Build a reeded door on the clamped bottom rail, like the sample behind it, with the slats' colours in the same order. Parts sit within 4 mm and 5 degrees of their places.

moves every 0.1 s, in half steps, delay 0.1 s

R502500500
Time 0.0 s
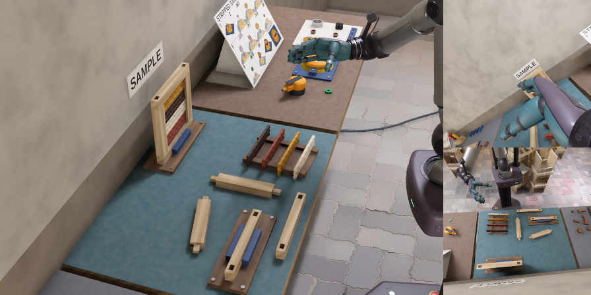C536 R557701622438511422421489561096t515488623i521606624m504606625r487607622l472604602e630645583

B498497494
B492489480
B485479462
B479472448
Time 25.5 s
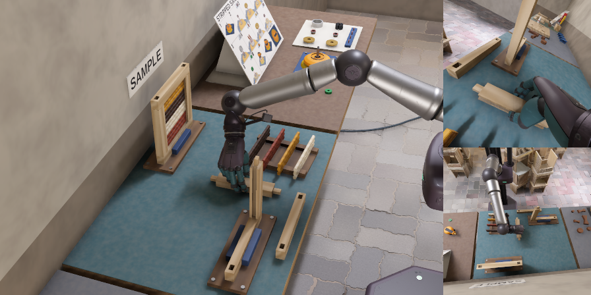C536 R511783587525597491467500405028t515525624i524567625m506568625r490540563l479538555e585700608

hold
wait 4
R503484501
R503468501
R503440501
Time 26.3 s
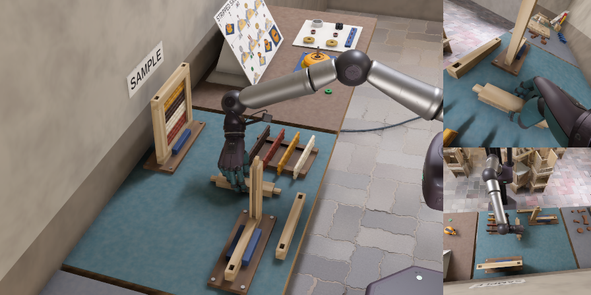C536 R511782587525597491467500405028t515525624i524567625m506568625r490540563l480538555e585699608

R503416501
R503390501
R503368501
R504356498503500505500
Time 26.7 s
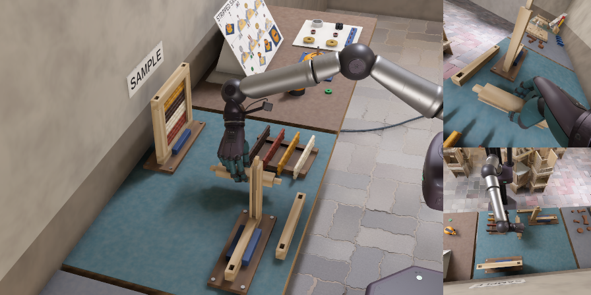C536 R511768587524597491467500405028t515525624i524567625m506568625r490540563l480538555e588692608

R505352491504500514500
R506354475507500525500
R507358457511500534500
R505364440515500542500
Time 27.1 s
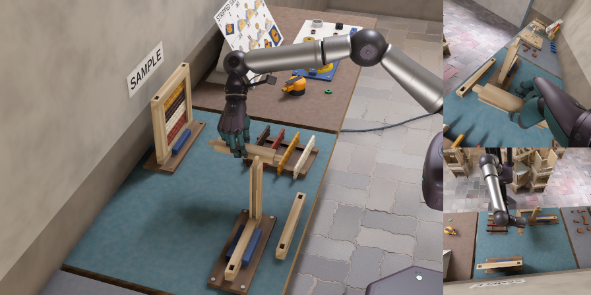C536 R511745585516599494467499405028t515525624i524567625m506568625r490540563l480538555e596677605

R502368428517500545500e579398448
R502374420515500546500e580410443
R502378413516500548500
R501384407516500548500
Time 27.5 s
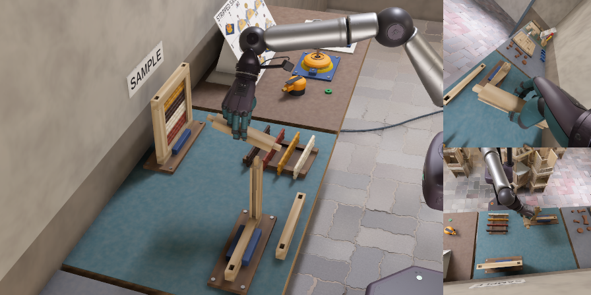C536 R510724573491600503467500405028t515525624i524567625m506568625r490540563l480538555e609661596

R500390401516500548500
R500402390515500546500
R498416382515500546500
R498438371516500548500
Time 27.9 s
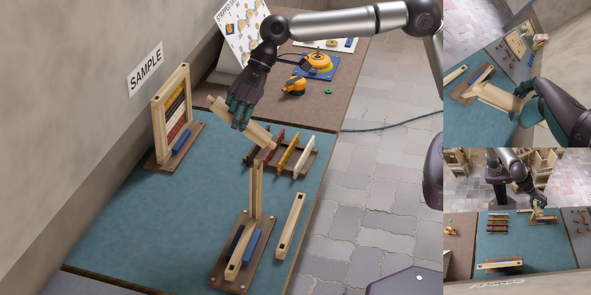C536 R508708559468594511467500405028t515525624i524567625m506568625r490540563l480538555e618654589

R496464363516500548500
R495498361516500548500
R494530364517500547500
R495560370517500547500
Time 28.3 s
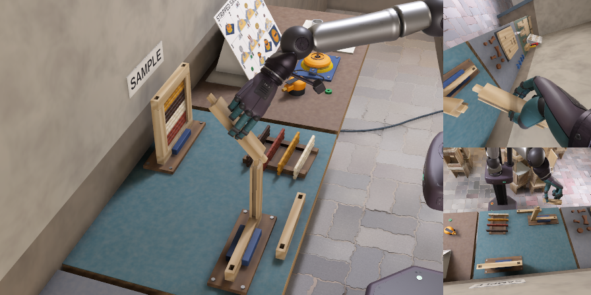C536 R506701538445581519467500406028t515525624i524567625m506568625r490540563l480538555e625650581

R497580378516498548500
R499596388516498548500
R499606397515498546500
R500616405515498546500
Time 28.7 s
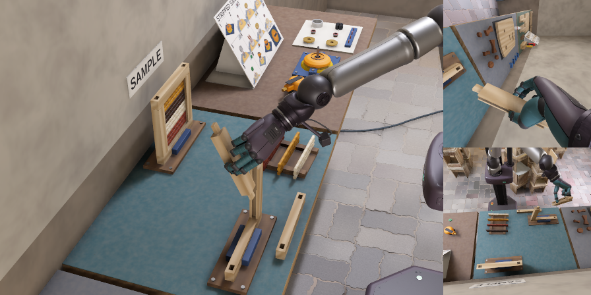C536 R504712518426563526467500406028t515525624i524567625m506568625r490540563l480538555e626652567

R500622414515498546500e522590300
R501622431517498545500e524610308
R503614450516500543500e519622332
R503594472511500533500e510604379
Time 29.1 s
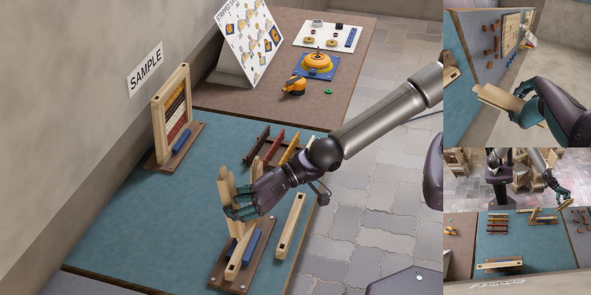C536 R502734502412538530468500405027t515525624i524567625m506568625r490540563l480538555e629668531

R504572489e502576424
R502544499e496544462
R503522501502500504500e497522484
hold
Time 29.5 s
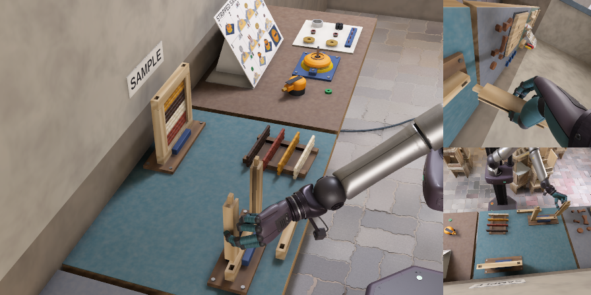C536 R502744500409527531468500405027t515525624i524567625m506568625r490540563l480538555e629677522

hold
hold
hold
R501502506498496501500
R500506509498492501500
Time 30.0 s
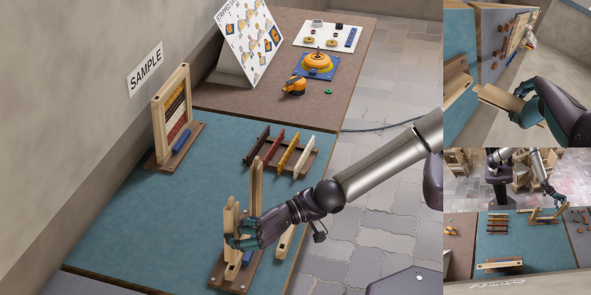C536 R502746500409526531468500405027t515525624i524567625m506568625r490540563l480538555e629678522

R500512509497492499500
R501514506
R503516503
R503514503
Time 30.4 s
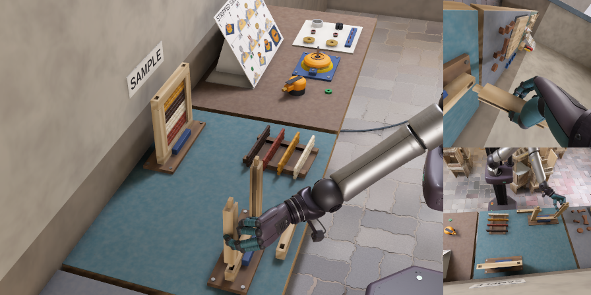C536 R502748500408527527471499404027t515525624i524567625m506568625r490540563l480538555e626677524

R503514501
R503514501
R503516501
R503518501
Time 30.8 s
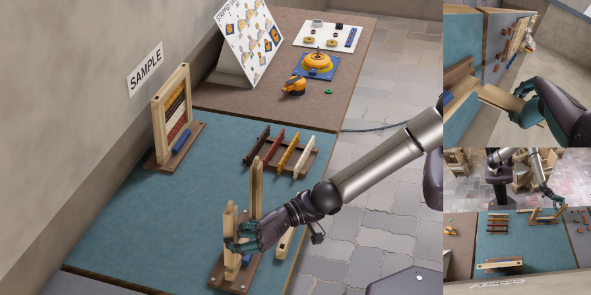C536 R502750500408527527472499404027t515525624i524567625m506568625r490540563l480538555e625678524

R503520501
R503520501
R503516501
R503510503
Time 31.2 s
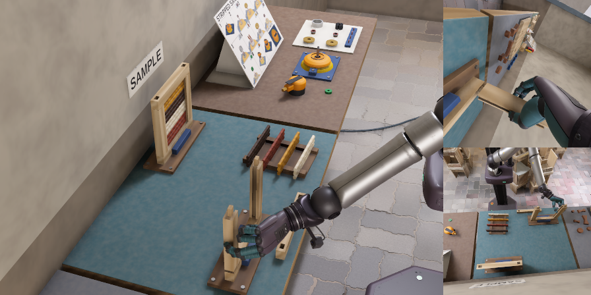C536 R502754500408527527472499404027t515525624i524567625m506568625r490540563l480538555e624681523

R503506503
hold
R503500501
hold
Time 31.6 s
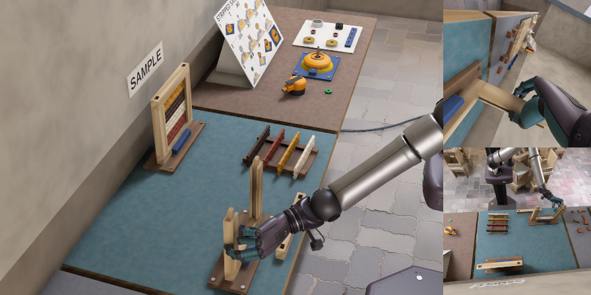C536 R502755500408527527472499404027t515525624i524567625m506567625r490540563l480538555e624682522

hold
R503498501t501516496i499491498m500492497
Rt501500500i500499500m500499500
Rt500498500i500502500m500502500
Rt500497500i500504500m500504500
Rt500491500i500511500m500511500r500500501l500500501
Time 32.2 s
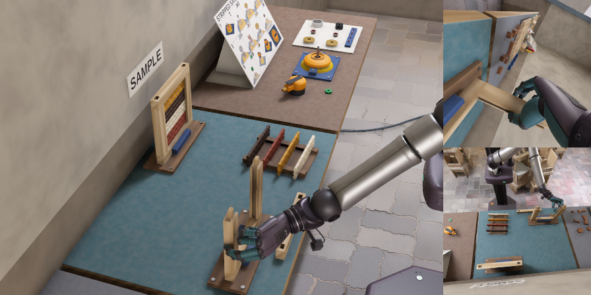C536 R502755500408527527472499404033t515522624i524570625m506570625r490540563l480538555e624682522

Rt500489500i500512500m500511500r500500502l500500503
Rt500492500i500508500
Rt500498500r500500502l500501503
Rl500501502
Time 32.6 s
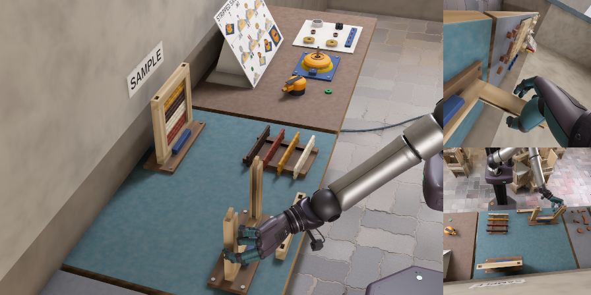C536 R502755500408527527472499404053t515513624i524581626m506581625r490540565l479538558e624682522

R509480500t500507500i500489500m500489500l500501502
R521452497
R534418493i500494500m500495500
R545390488t500504500i500497500m500497500
R550380503496508500500t500503500
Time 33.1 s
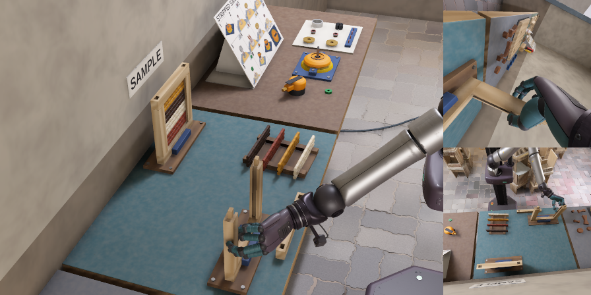C536 R505747499408527527472499404038t515519624i524571626m506572625r490540566l479539560e630674525

R551382529489520496500t500503500
R547402564484532494500t500501500
R541426598481538491500t501506499i499497499m500497499r500500499l500500499
R534446621480542490500t500502500i500499500m500499500r499500500l500499500
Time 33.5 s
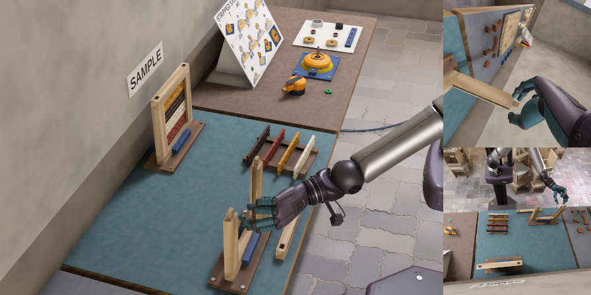C536 R512731503411530533464495407033t515522624i524570626m506570625r490540566l479539560e641666527

R526460633477544489500i500501500m500501500r500500501l500500501
R524466637477546489500l500500501
R521466640478546490500
R521466640478546490500
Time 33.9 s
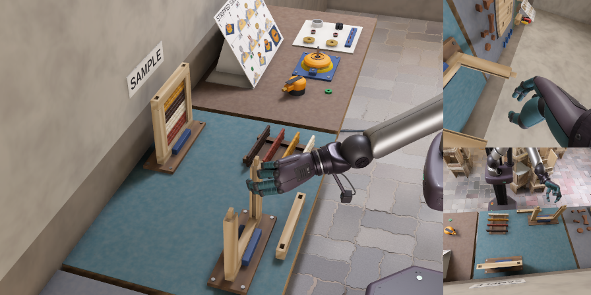C536 R518724527425542551440487421031t515524624i524570625m506570625r490540566l479539560e652663528

R522466642480546490500
R521468640478546490500
R520472643478544490500
R520480643478544490500
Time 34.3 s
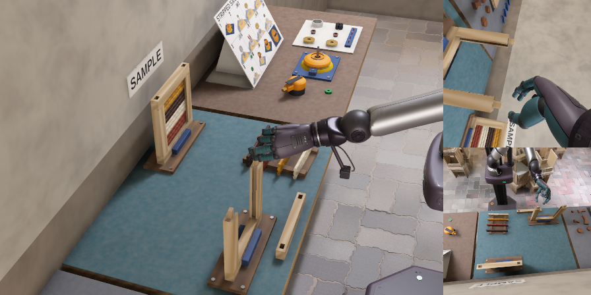C536 R521719550442552562421483441032t515523624i524570625m506570625r490540566l479539560e655666524

R519492646480546490500
R520510643480546490500
R518528639480546490500e442536479
R519546637479544488500e429536484
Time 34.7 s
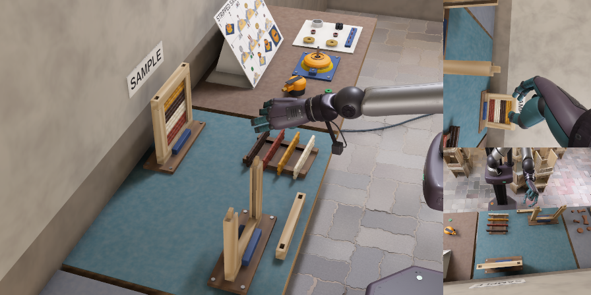C536 R525719574462563567408482465032t515523624i524570625m506570625r490540566l479539560e649670521

R517560631477544489500e418538489
R515574623478544490500e412542495
R514584617478544490500
R514592612480544490500
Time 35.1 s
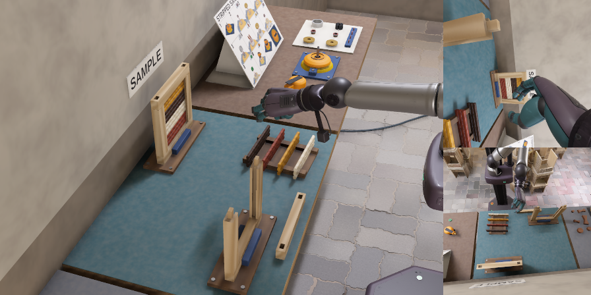C536 R528728592481573566402485488032t515523624i524570625m506570625r490540566l479539560e639674520

R515598610480546490500
R516604605478546490500
R516608601478544490500e395568525
R517608594478542490500
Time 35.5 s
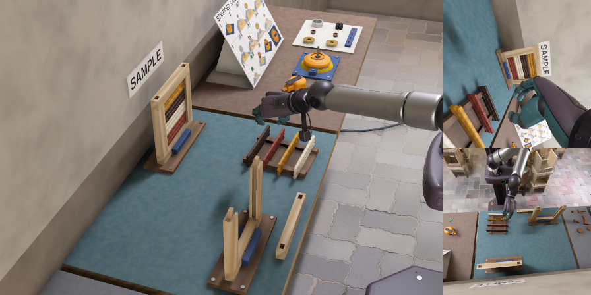C536 R531746612504581558402492518032t515523624i524570625m506570625r490540566l479539560e619685523

R519608584481538491500
R518596569486530493500
R519576551491518495500
R515550533
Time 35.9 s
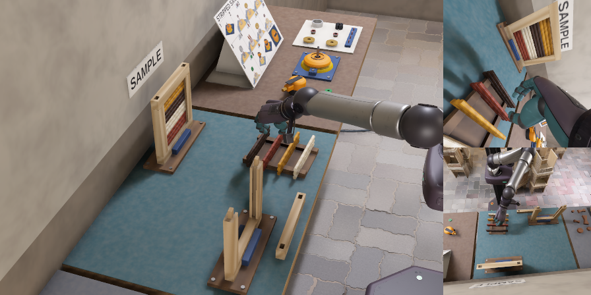C536 R534764624519586547408500538032t515523624i524570625m506570625r490540566l479539560e606693529

R510526517
R505510506
hold
hold
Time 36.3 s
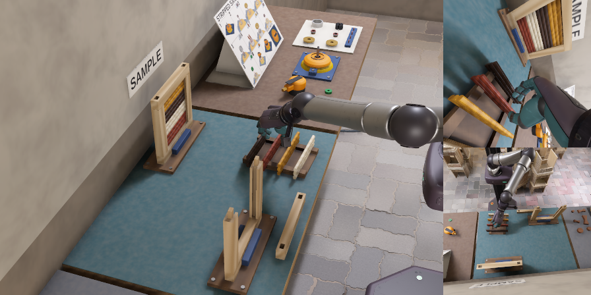C536 R535768627520587545408501540032t515523624i524570625m506570625r490540566l479539560e604693531

hold
R506520513t500505500i500495500m500495500
R511538524
R513546527i500494500m500495500
R511540524501502502500t500504500i500494500m500495500e482508517
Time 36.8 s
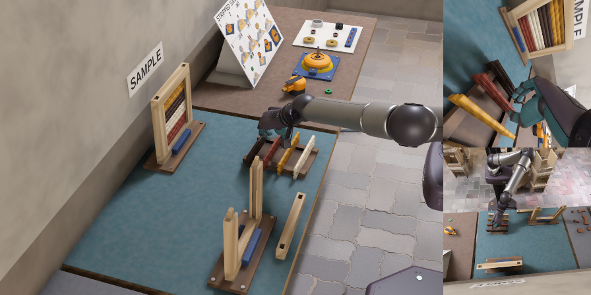C536 R536772629520587546408501540023t515528624i524566626m506566625r490540566l479539560e602693533

R510528517i500494500m500495500e487508510
R508520512t500504500i500494500m500495500e490508507
Rt500504500i500495500m500495500e494502505
Rt500504500m500496500
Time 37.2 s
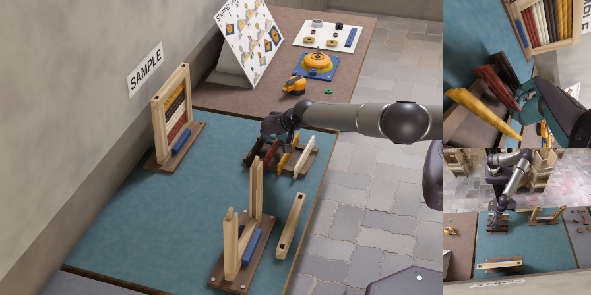C536 R537777632520586546409500541013t515532624i524558626m506560625r490540566l479539560e600694535

R503500501t500504500
Rt500504500
Rt501507498i499494498m500496498r500500499l500500499
Rt502515494i498490496m500492495r500500497l501500497
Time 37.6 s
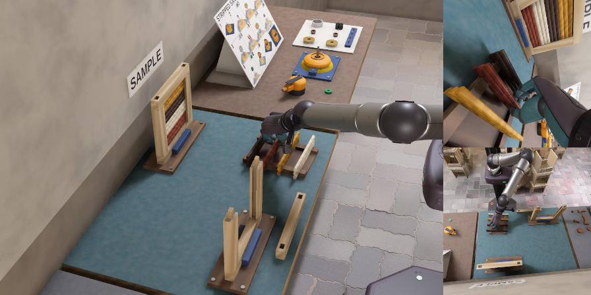C536 R537777632520587546409500541008t515535625i524557626m506557626r490540566l479539560e600694535

Rt502516494i498490496m500491496
Rt501513495i498491497m499493497r500500497l501501497
Ri498492497l501499497
hold
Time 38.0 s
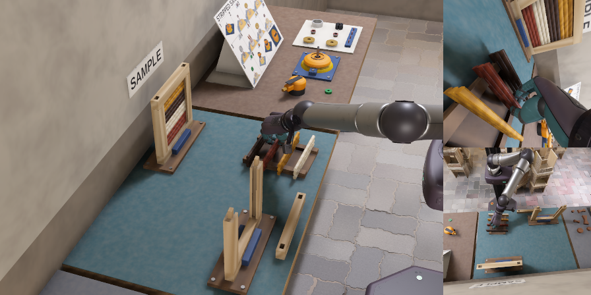C536 R537777632520587546409500541005t515536624i524556625m507556625r490540563l479539557e600694535

Rm500494497
hold
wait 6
R503484501
R503466501
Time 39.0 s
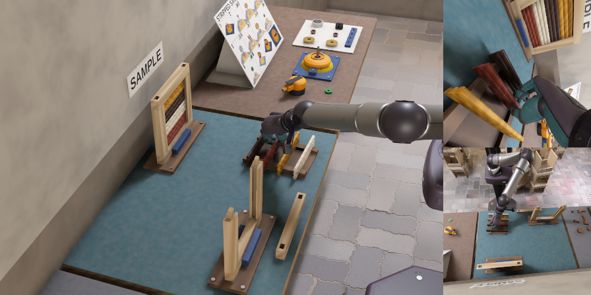C536 R537777632520587546409500541005t515535624i524556625m506556625r491540562l480538555e600694535

R502436499
R502410495500498500500e527480483
R496390478
R492380455
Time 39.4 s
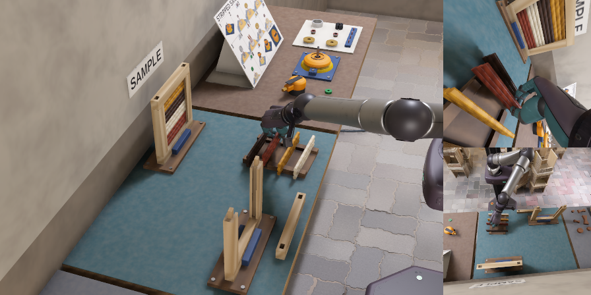C536 R537767631520587546409500540005t515535624i524555625m506556625r491540562l480538555e604690532

R486382432500498500500
R483388415
R478396404500498500500e544510453
R477404398500498500500e543514454
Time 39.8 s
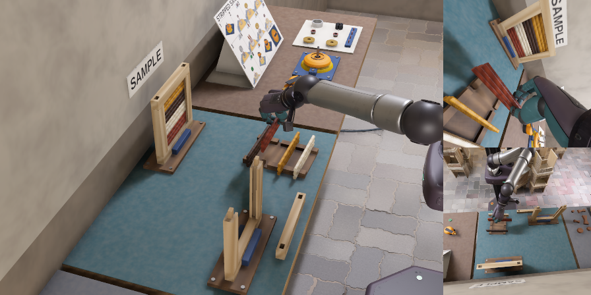C536 R534748620519587546408500539005t515535624i524555625m506556625r491540562l480538555e613690525

R475408395e539514460
R476412390500498500500e535512466
R475416388500498500500e529510473
R474418386500496500500e524508480
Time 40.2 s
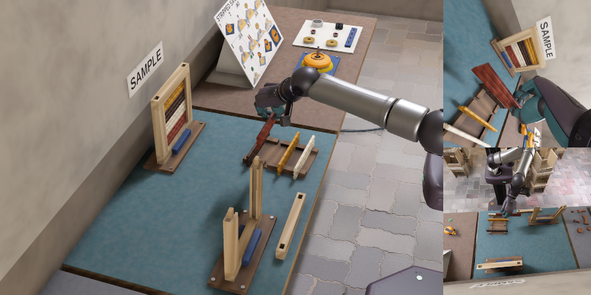C536 R530733603519586547407499538005t515535624i524555625m506556625r491540562l480538555e619692519

R473422385e519508484
R473426380e513506490
R472432378500498500500e506506493
R472436377e499504498
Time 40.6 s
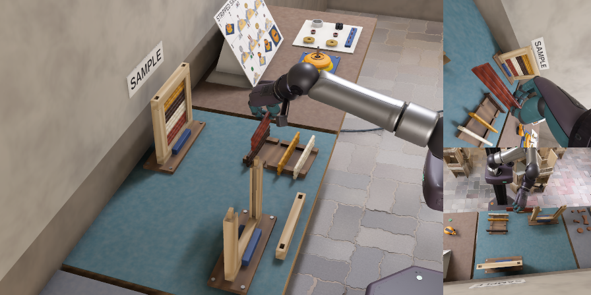C536 R525721583518586547407499537005t515535624i524555625m506556625r491540562l480538555e622693516

R471442375500498500500e492504502
R470446373498498501500e484504508
R471452370498496501500e475506512
R470458368
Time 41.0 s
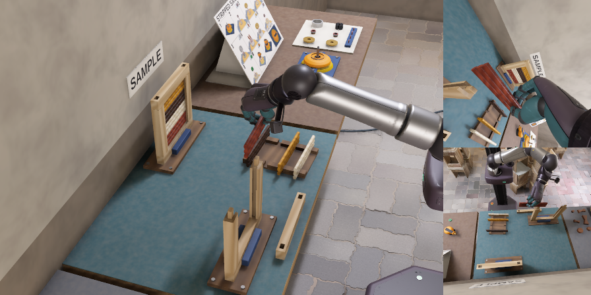C536 R520713565517586547407499536005t515535624i524555625m506556625r491540562l480538555e621693517

R469470367
R470484368500498500500
R476514386
R482542409498498501500
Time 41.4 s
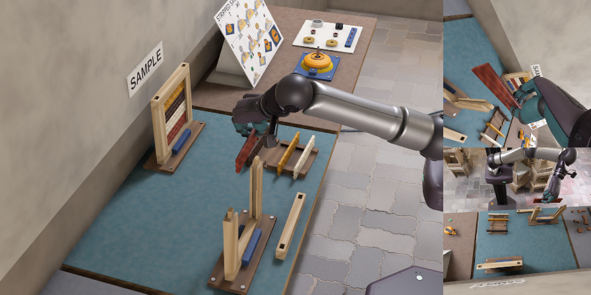C536 R513707541516586548406499534005t515535624i524555625m506556625r491540562l480538555e613695522

R490556445498498501500
R496554473
R500536491
hold
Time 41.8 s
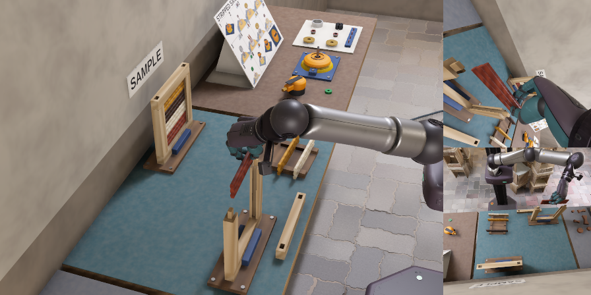C536 R511715531516587548406499533005t515535624i524555625m506556625r491540562l480538555e611698521

hold
hold
hold
R504500505496498502500
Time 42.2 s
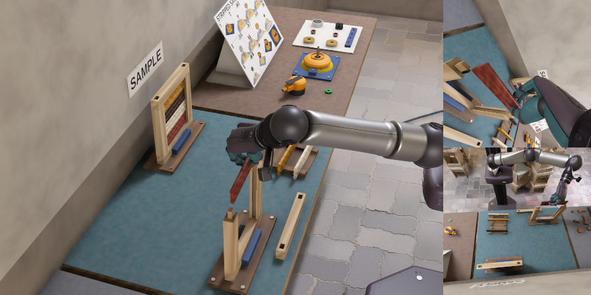C536 R511718531516587547406499533005t515535624i524555625m506556625r491540562l480538555e612699520

R503504507495498504500e508508488
R503508507495500504500
R502512504497500503500
R503514501
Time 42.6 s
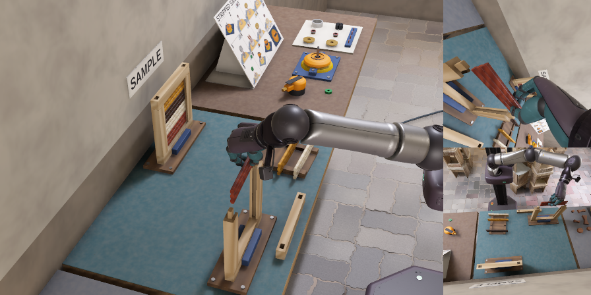C536 R511719532514588546406498533005t515535624i524555625m506556625r491540562l480538555e614700518

R503518501
R503522501
R503528501
R503534501
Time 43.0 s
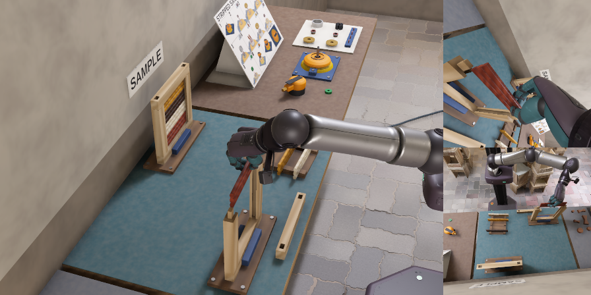C536 R511723532514588545406498533005t515535624i524555625m506556625r491540562l480538555e615702517

R503542503
R503564501
R503588503
R503606501e512556474
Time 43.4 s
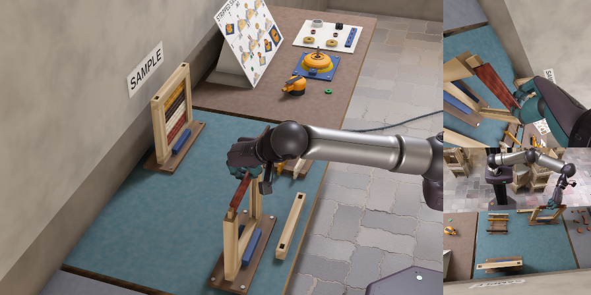C536 R511730532514588545406498533005t515535624i524555625m506556625r491540562l480538555e616704515

R504614500e512564474
R503616503
R504616500
R503616503
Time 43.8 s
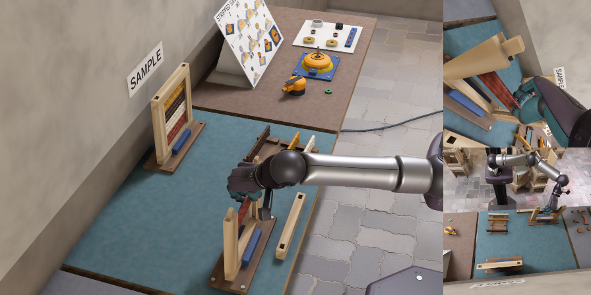C536 R511752532514588545406498533005t515535624i524555625m506556625r491540562l480538555e619716510

R503612503
R503586501e506552493
R503556501
R503526501
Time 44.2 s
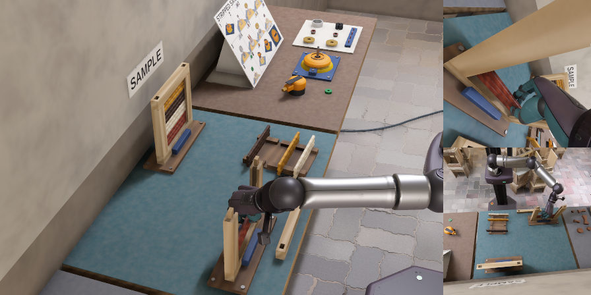C536 R511766532514588545406498533005t515535624i524555625m506556625r491540562l480538555e619722509

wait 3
R503498501t501507498i499496499m500497499
R503496501t501500500i500499500m500499500
Rt500498500i500502500m500502500
Rt500496500i500504500m500504500
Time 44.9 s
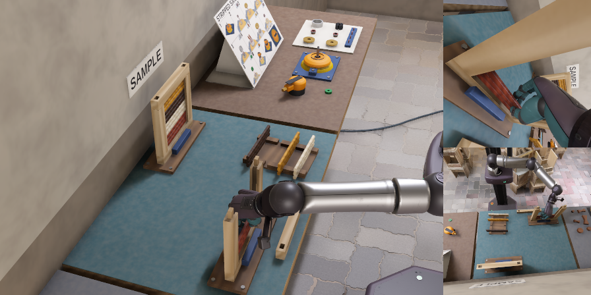C536 R511768532514588545406498533007t515534624i524556626m507556625r491540562l480538555e620725508

Ri500504500m500504500
Ri500504500m500504500
Ri500504500m500503500r500500502l500500501
Rm500503500l500500502
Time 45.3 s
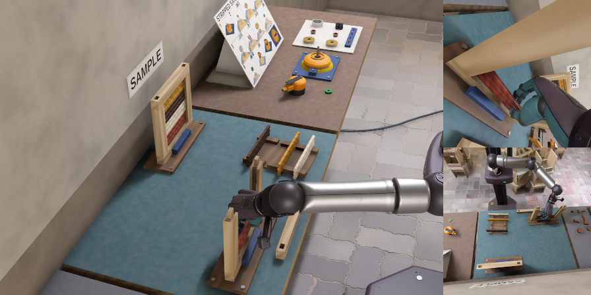C536 R511768532514588545406498533015t515531624i524561626m507561625r491540562l480538555e620725508

R503482501t500493501i500508500m500508501
R503454501i500507500r500500502
R503418501m500505500l500500501
R503388503t500498500l500500501
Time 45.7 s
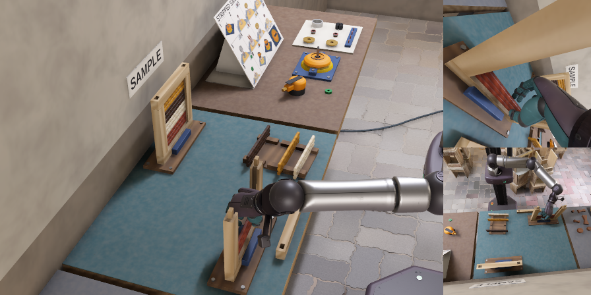C536 R511765532514588545406498533029t515525625i524569626m507569626r491540565l479538557e619722509

R503370503r499501501l500500501e490438516
R503360501m500501500e486436522
R504358505496500502500l500501501e485430525
R506356508490500502500e491424528
